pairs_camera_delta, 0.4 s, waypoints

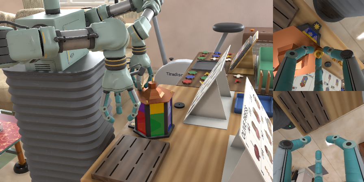R -49 71 831, 5 92 40, 15 39 -91, 44, tips 0 -30 147, 26 15 147, -26 15 147. L 20 -22 1223, 6 92 40, -77 -21 60, 27, tips 0 22 146, 19 -10 146, -18 -10 145. Base. Camera 1412, -6 -92 -40

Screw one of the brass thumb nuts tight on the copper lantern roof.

R: position x=+0 y=+0 z=+0 grip=+1 thumb thumb_x=+0 thumb_y=+1 thumb_z=+0 index index_x=+0 index_y=+0 index_z=+0 middle middle_x=+0 middle_y=+0 middle_z=+0 | L: position x=+0 y=-11 z=-4 rotation rx=-1.6 ry=-28.5 rz=-12.3 grip=+4 thumb thumb_x=+0 thumb_y=+1 thumb_z=+0 index index_x=+1 index_y=-1 index_z=+0 middle middle_x=-2 middle_y=-1 middle_z=+1 | base forward=+0 left=+0 turn_left=+0.0
